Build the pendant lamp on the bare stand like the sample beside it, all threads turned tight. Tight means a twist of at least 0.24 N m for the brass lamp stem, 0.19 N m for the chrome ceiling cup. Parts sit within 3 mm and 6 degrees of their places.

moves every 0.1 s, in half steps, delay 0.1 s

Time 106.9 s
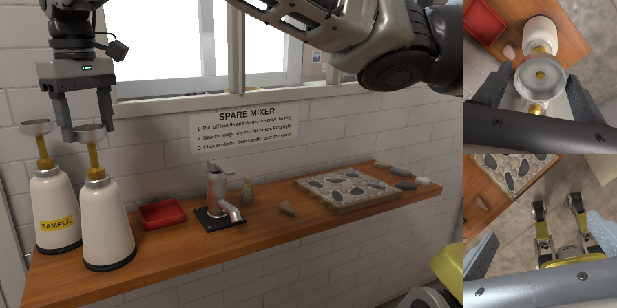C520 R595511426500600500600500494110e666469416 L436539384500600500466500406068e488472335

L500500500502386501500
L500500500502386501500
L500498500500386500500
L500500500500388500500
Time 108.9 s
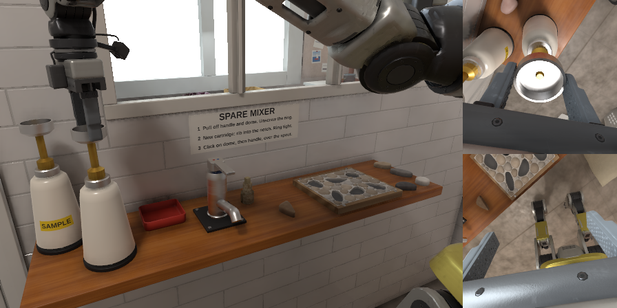C520 R595511426500600500600500494110e666469416 L436539384500600500545500410057e489470336

L500500500500612500500
L500500500498614499500
L500500500498614499500e492526489
L500500500500612500500
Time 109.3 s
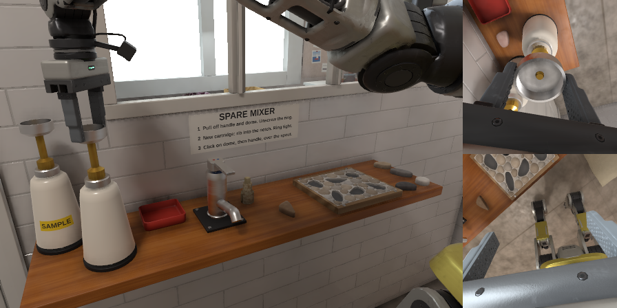C520 R595511426500600500600500494110e666469416 L436539384500600500472500404057e488473334

L500500500500612500500
L499500502500614500500
L499500502500614500500
L499500502500612500500
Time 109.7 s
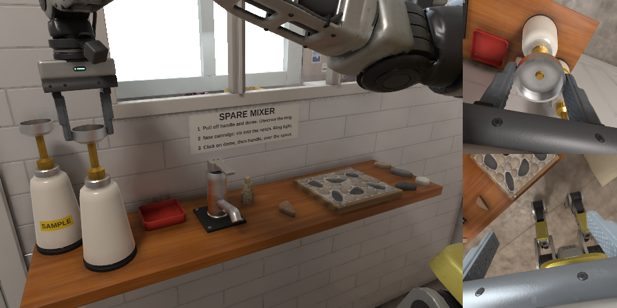C520 R595511426500600500600500494110e666469416 L436539383500600500405500468057e487478332

L500500500500612500500e494520494
L500500500500614500500
L500500500500614500500
L500500500500616500500
